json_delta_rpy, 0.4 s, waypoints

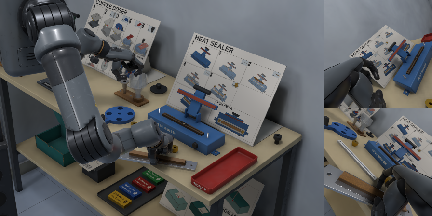R 409 -116 10, 8 9 -99, 76 64 12, 9, tips 17 28 107, 25 62 108, 6 45 64, -13 42 57. L 429 180 170, 30 -5 -95, -94 12 -31, 13, tips 18 -26 107, 26 -67 109, 6 -44 75, -13 -40 67. Base. Camera -170 -1378 1001, 37 79 -50, 91 -41 2

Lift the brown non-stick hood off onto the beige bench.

{"right": {"position": {"x": -1.5, "y": -1.9, "z": 6.3}, "rotation": {"roll": -0.1, "pitch": 0.0, "yaw": 0.0}, "grip": 0.13, "thumb": {"thumb_x": 0.0, "thumb_y": -3.2, "thumb_z": 0.9}, "index": {"index_x": -0.1, "index_y": 1.5, "index_z": 0.0}, "middle": {"middle_x": 0.0, "middle_y": 0.0, "middle_z": -0.1}, "ring": {"ring_x": -0.1, "ring_y": -0.2, "ring_z": -0.1}}, "left": {"position": {"x": -0.4, "y": 0.1, "z": -0.2}, "rotation": {"roll": 0.0, "pitch": -0.2, "yaw": 0.5}, "grip": 0.13, "thumb": {"thumb_x": -0.2, "thumb_y": 0.4, "thumb_z": 0.3}, "index": {"index_x": 0.1, "index_y": 0.4, "index_z": -0.4}, "middle": {"middle_x": 0.0, "middle_y": 0.2, "middle_z": 0.4}, "ring": {"ring_x": -0.2, "ring_y": -0.2, "ring_z": 0.0}}, "base": {"forward": 0.2, "left": 0.0, "turn_left": 0.0}}
